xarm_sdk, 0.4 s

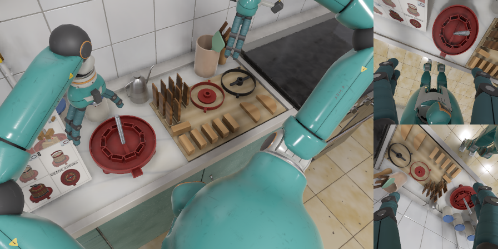R 308 -410 462, 9 -3 -100, -41 91 -6, 126, tips 0 -75 146, 12 74 147, -12 74 147. L 439 3 358, 0 0 -100, 0 -100 0, 126, tips 0 75 145, 12 -74 147, -12 -74 147. Base. Camera 26 197 924, 33 -48 -81, -77 -64 6
right.set_servo_cartesian([308.1, -409.9, 461.6, -176.4, 4.1, -155.7])
right.set_gripper_position(850)
right.move_thumb(0.0, -74.9, 145.6)
right.move_index(11.5, 73.6, 146.7)
right.move_middle(-11.5, 73.6, 146.7)
left.set_servo_cartesian([439.2, 2.8, 358.0, 179.9, -0.1, 0.0])
left.set_gripper_position(850)
left.move_thumb(0.0, 75.1, 145.4)
left.move_index(11.5, -74.0, 146.6)
left.move_middle(-11.5, -74.0, 146.6)
base.move(0.0, 0.0, 0.0)

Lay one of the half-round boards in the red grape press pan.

right.set_servo_cartesian([288.1, -481.1, 440.7, -174.7, 3.4, -136.1])
left.set_servo_cartesian([439.3, 2.9, 357.4, 180.0, -0.1, 0.0])
